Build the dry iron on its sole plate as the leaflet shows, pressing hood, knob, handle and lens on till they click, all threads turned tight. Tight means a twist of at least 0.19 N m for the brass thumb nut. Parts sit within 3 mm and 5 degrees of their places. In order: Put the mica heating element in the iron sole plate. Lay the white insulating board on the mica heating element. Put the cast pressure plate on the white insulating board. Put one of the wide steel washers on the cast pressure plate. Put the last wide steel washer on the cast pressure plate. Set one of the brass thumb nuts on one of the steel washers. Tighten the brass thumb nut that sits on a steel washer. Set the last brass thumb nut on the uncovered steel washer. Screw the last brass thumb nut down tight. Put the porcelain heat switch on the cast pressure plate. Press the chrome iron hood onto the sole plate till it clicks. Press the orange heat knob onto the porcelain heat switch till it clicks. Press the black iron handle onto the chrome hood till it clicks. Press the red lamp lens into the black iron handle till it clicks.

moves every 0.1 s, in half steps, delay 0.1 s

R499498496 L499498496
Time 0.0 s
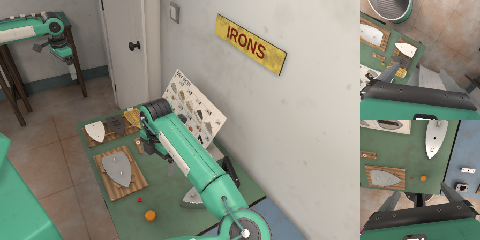C542 R491671385499600500572500431110e538630306 L385656494501600500427500569110e306606443

B502504497
B507514488
R499500502 B513526477
B519538467
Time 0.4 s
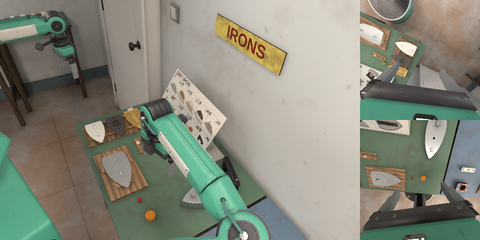C542 R491670385499600500570501429110e537630307 L388655497501600501429500570110e307606447

L498504508 B524547460
B526552456
B527552455
B526549457
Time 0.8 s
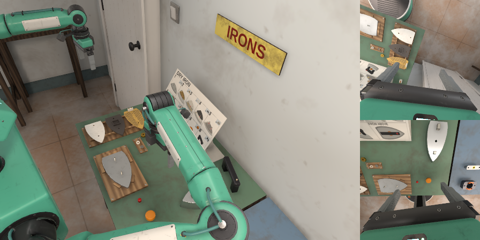C542 R492671395499600500561500421110e529630310 L403656519501600500438501579110e316605476

B522543462
B517533470
B511522481
B504509492
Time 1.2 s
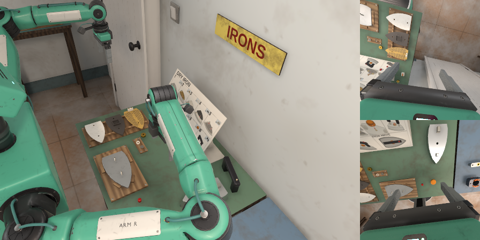C542 R494671402499600500552500415110e521630314 L419656535501600499447501585110e329605503

hold
hold
hold
hold
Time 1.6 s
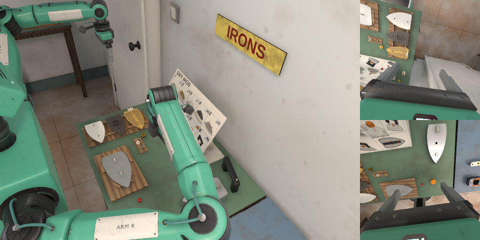C542 R494670401499600500552500414110e520630314 L420655534501600500447500585110e330605506

hold
hold
hold
hold
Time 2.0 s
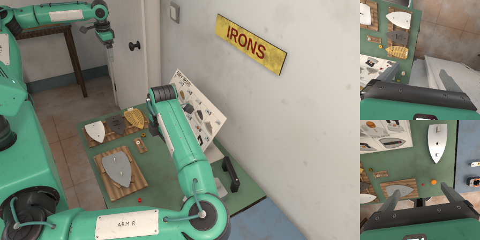C542 R494671402499600500552500414110e520630314 L420656535501600500447501585110e330606506

hold
hold
L496498499
L492498499
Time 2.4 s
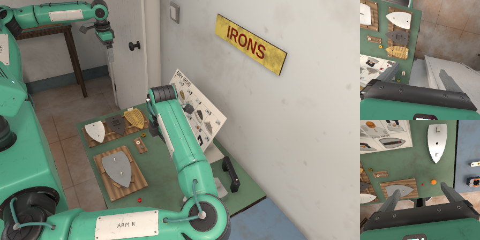C542 R494671402499600500552500414110e520630314 L420656535501600500447501585110e330606506

L486500504
L480504508501500498500e488506498
L473506512499500497500e482508498
L466508514499500497500e477512499
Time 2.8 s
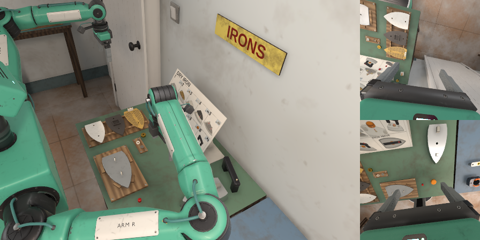C542 R494671402499600500552500414110e520630314 L416657537502600500447501585110e328607506

L461512517499500497500e473514498
L458516518499502497500e469520498
L456520519499502496500e466528500
L453526516497502495500e465532499
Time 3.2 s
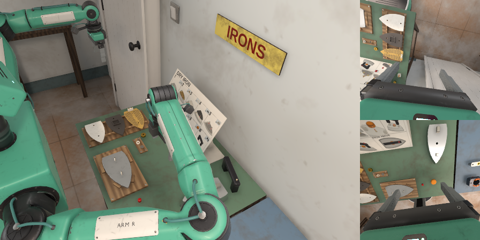C542 R494670402499600500552500414110e520630314 L408660541504600498448504585110e321611506

L453534514495504496500e465536499
L456540513495508496500e468538500
L461546510496510494500e468548502
L467552506494510494500e472552503
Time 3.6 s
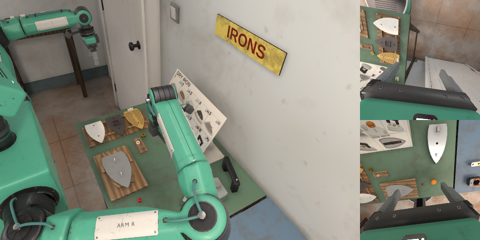C542 R494671402499600500552500414110e520630314 L398669545508600494452509587110e312620505

L473558500494512494500
L483562494494516494500
L493564489494518494500e489564509
L506566483492522493500e499572515
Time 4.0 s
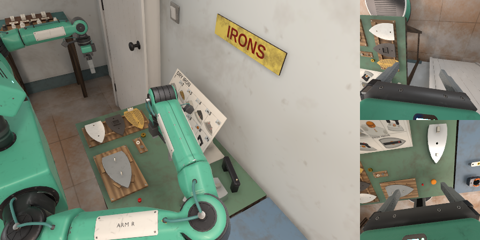C542 R494671402499600500552500414110e520630314 L394682546512599488462516591110e306633506

L518566478492526491500e509574518
L528566473494528492500e515576520
L540562467496530492500e525574521
L550556462496532492500e533572521
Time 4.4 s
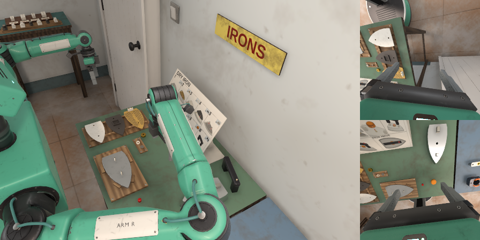C542 R494671402499600500552500414110e520630314 L399697541515597480482522596110e306647509

L557550462499534491500e539564523
L561544461501538492500e549554524
L566536458504540493500e555542524
L566530458506542494500e560534524
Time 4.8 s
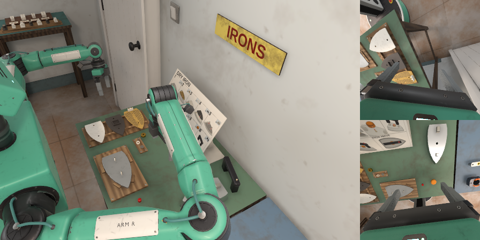C542 R494671402499600500552500414110e520630314 L411709533515596475510523597110e315660513

L564524460508542496500e562526522
L562518464509542497500e561518520
L559514467509542497500e561512518
L557510468511540497500e562506516
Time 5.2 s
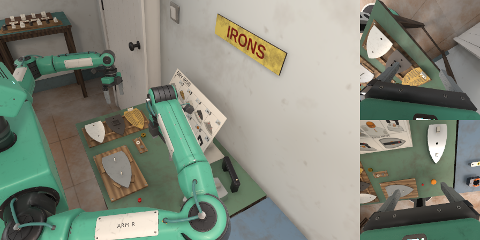C542 R494670402499600500552500414110e520630314 L426714525510597477541517589110e327665518

L554504471513538498500e563502514
L549500474513538498500e559494513
L543498476515536501500e555486512
L538494479515532501500e554486509
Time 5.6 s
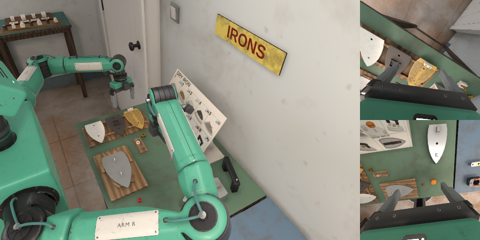C542 R494671402499600500552500414110e520629314 L437716519505599484566508575110e340665521

L533492483513528500500e546484507
L530492487512526502500e542486505
L525490489512522502500e539486504
L520490490510518501500e535484503
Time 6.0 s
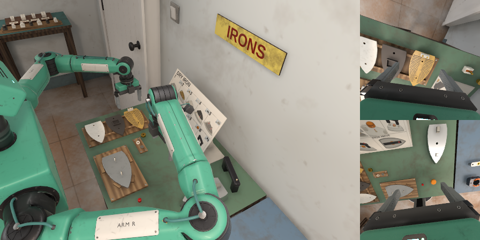C542 R494671402499600500552500414110e520629314 L445714516501600493581503559110e349662523

L518492491508516501500e527484502
L513494494506512500500e523490501
L508494494504508501500e516492501
L504494495502506501500
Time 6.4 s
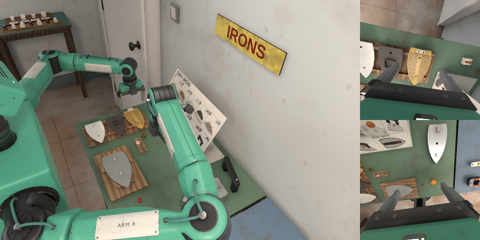C542 R494670402499600500552500414110e520629314 L448713515500600499586500550110e354659523

L501496496502502501500
hold
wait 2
L498498499
L498500499500500500487
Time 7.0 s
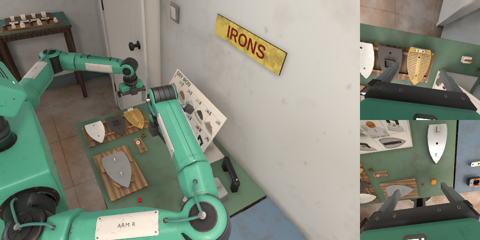C542 R494671402499600500552500414110e520630314 L449713514500600500587500549110e356658523

L497516497
L497536495
L497548495
L497552495
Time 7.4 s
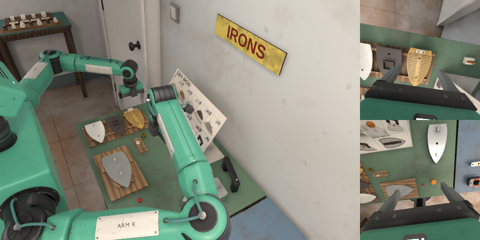C542 R494671402499600500552500414110e520630314 L448717514500600500587500549097e355659523

L497550495501498498500
L497544495
L497530495
L499518497
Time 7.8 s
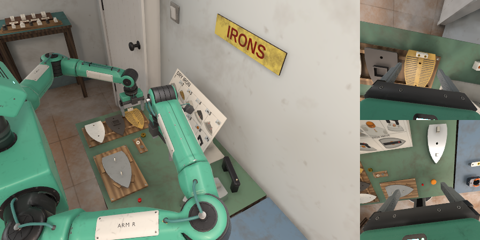C542 R494671402499600500552500414110e520630314 L448728514500600500587500550097e355663523

L499508497
hold
hold
L499496497500500500486
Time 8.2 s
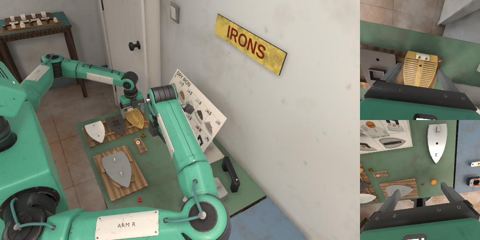C542 R494671402499600500552500414110e520630314 L448731514501600500587500550097e355664523

hold
L501498498
hold
hold
hold
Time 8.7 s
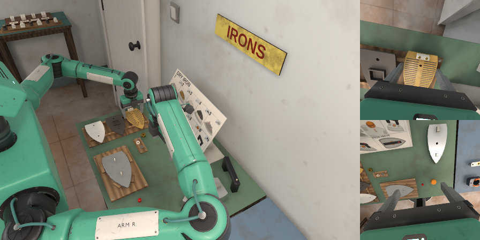C542 R494671402499600500552500414110e520630314 L448731514501600500587500550087e355664523

hold
hold
L497496497
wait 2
L501496496
hold
L499494497
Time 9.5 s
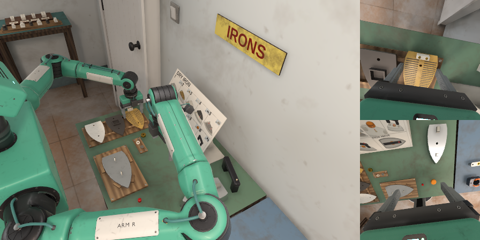C542 R494671402499600500552500414110e520630314 L448731513500600500587500550087e355664523

L499476497
L497454495
L497440476e504480501
L495436450e510476501
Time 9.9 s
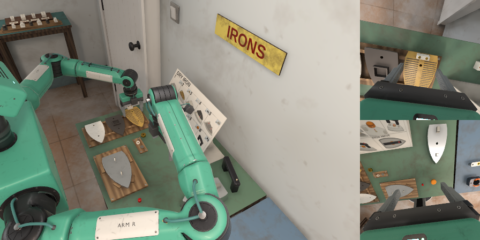C542 R494671402499600500552500414110e520630314 L447726513501600500587500550087e355663523

L492452420
L492474396
L490490383
L489500379
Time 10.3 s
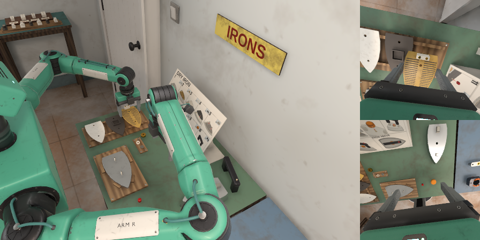C542 R494671402499600500552500414110e520630314 L446716497501600500587499550087e356660523

L489504379500500500500
L489504379e560504496
L489506379
L489506379
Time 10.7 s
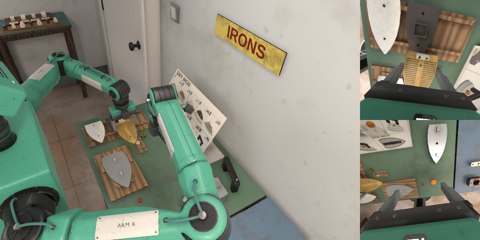C542 R494671402499600500552500414110e520630314 L444717471501600500587499550087e366661523

L490506381
L491506386500502500500
L492508403
L492510422
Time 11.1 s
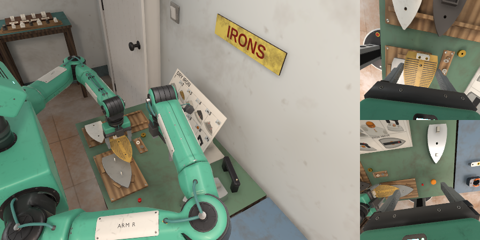C542 R494671402499600500552500414110e520630314 L441719446500600500587500549087e385664519

L493516443
L496518461
L496512480
hold
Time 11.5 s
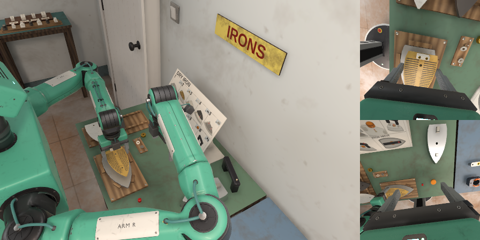C542 R494671402499600500552500414110e520630314 L440722432500600500587500549087e397668514

hold
L498498499
hold
L499500497
L496502494
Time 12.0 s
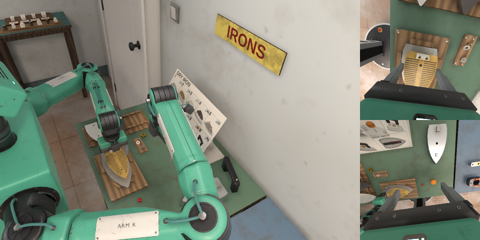C542 R494671402499600500552500414110e520630314 L440723431500600500587500549087e398669514

L494504494
L493508496
L497510497
L498510499
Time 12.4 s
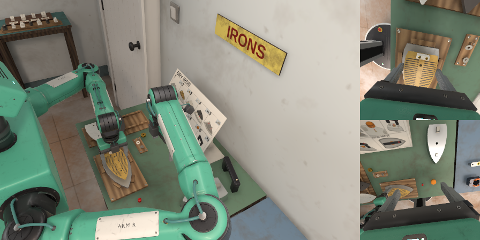C542 R494671402499600500552500414110e520630314 L439724431500600500587500549087e398670514

L498510499
L498498499
hold
hold
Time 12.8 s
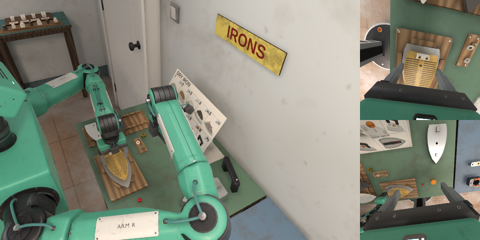C542 R494671402499600500552500414110e520630314 L439725430500600500587500549087e398670513

hold
hold
hold
hold
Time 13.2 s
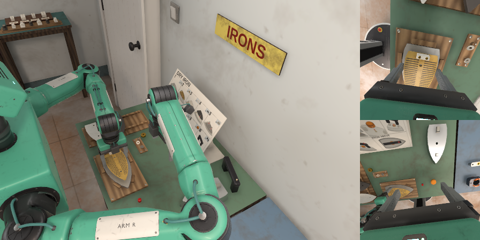C542 R494671402499600500552500414110e520630314 L439725431500600500587500549087e398670513

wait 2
L498496499
L498494499
L498498499
L498504499
L498508499
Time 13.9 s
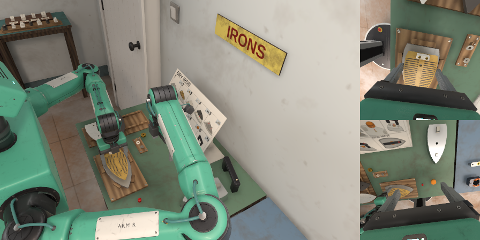C542 R494671402499600500552500414110e520630314 L439724431500600500587500549087e398670514

L498510499
L498496499
hold
L499494497
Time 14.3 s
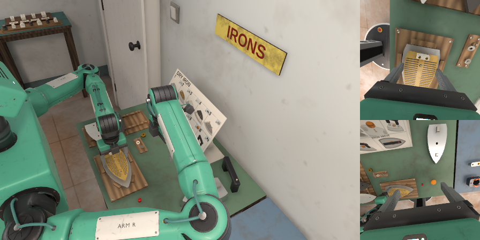C542 R494671402499600500552500414110e520630314 L439725431500600500587500549087e398671514

hold
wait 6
L498500499
L498504499
L499506497
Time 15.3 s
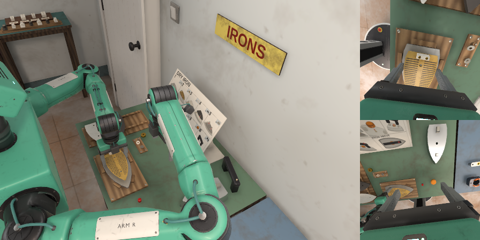C542 R494671402499600500552500414110e520630314 L439725431500600500587500549087e398671514

L499504497
L498504499
L498504499
L498504499
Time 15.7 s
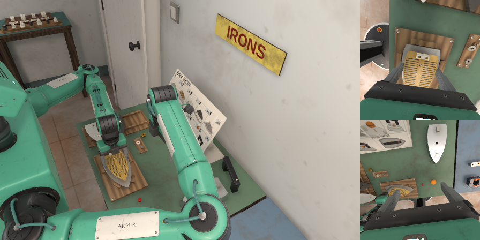C542 R494671402499600500552500414110e520630314 L439726431500600500587500549087e398671513

L501504498
L501504498
L498504499
L498504499
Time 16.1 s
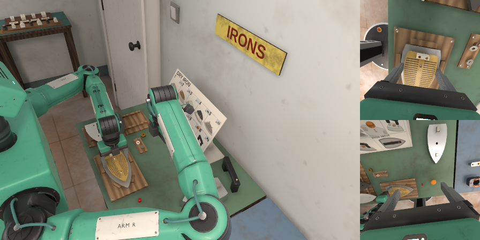C542 R494671402499600500552500414110e520630314 L439728431500600500587500549087e398672513

L498504499
L499504497
L498504499
L498504499
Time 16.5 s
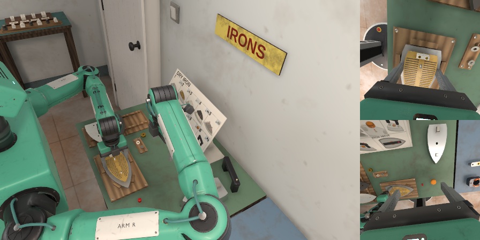C542 R494671402499600500552500414110e520630314 L439729431500600500587500549087e397673513

L498504499
L498504499
L498504499
L498504499
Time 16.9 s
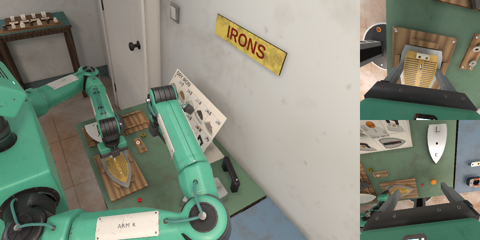C542 R494671402499600500552500414110e520630314 L439730431500600500587500549087e397674513

L501504498
L501506498
hold
L498504499
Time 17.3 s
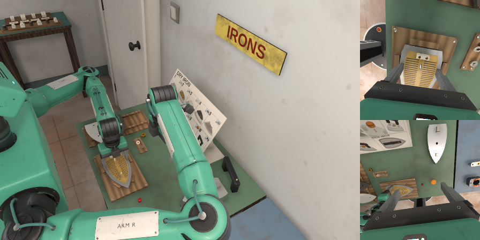C542 R494670402499600500552500414110e520630314 L439731431499600499587501549087e397674513

hold
L501504498
L499504497
L496504499
L496504501
L497502501
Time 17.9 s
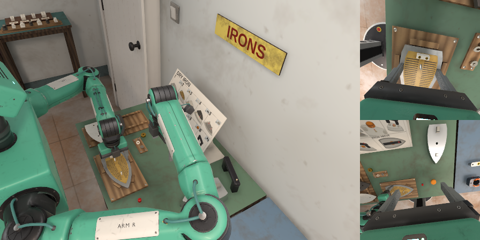C542 R494671402499600500552500414110e520630314 L439731431499600499587501549087e397674513

L499504502
L499504502
hold
L502504501
L503504499
hold
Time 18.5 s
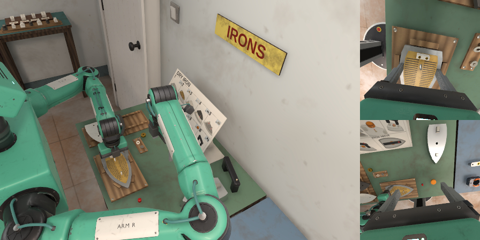C542 R494671402499600500552500414110e520630314 L439731431499600499587501549087e397674513

L499504497
L497504495
hold
L496504494
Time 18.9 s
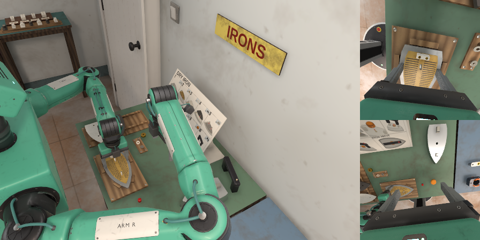C542 R494671402499600500552500414110e520630314 L439731430499600500587501549087e397674513

L493504496
L494504498
L494504500501502498500
hold
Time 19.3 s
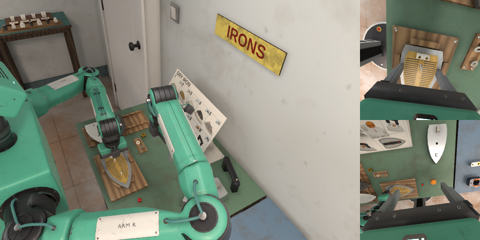C542 R494671402499600500552500414110e520630314 L439731430500600499587501549087e397674513

L493504502
L494504504
L496504505
L499504504
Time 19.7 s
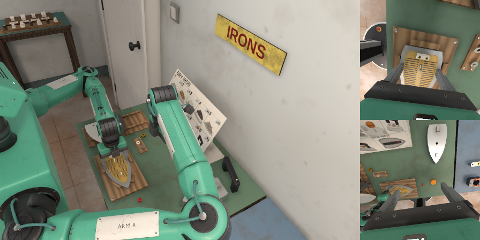C542 R494671402499600500552500414110e520630314 L439731431500600499587501549087e396674514

L501504504
L503504503
L505504504
L506504502
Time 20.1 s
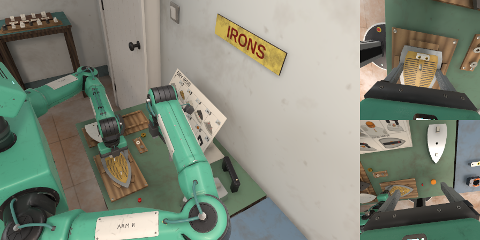C542 R494670402499600500552500414110e520630314 L439731431500600499587501549087e396674514

L507504498
hold
L506504496
L504504495
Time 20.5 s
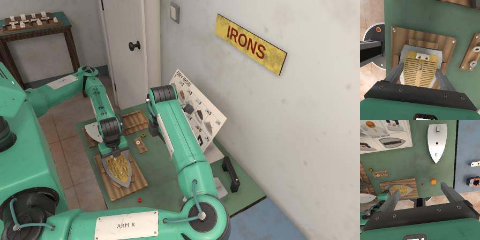C542 R494671402499600500552500414110e520630314 L440731431499600499587501549087e397674513

hold
L503504497
L504504495
L502504494
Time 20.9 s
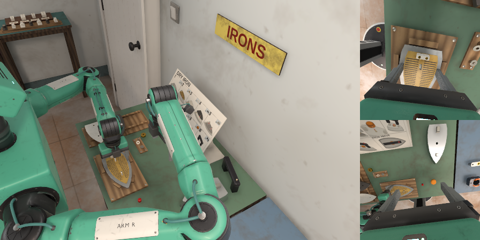C542 R494671402499600500552500414110e520630314 L440731431499600500587501548087e397674513

L500502494
L499502491
L499504491
L496504492
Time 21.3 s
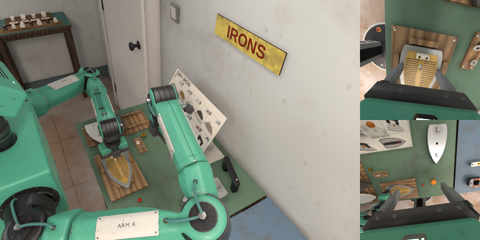C542 R494671402499600500552500414110e520630314 L440731430499600500587500549087e398674513

L494504492
L492502491
hold
L494504494
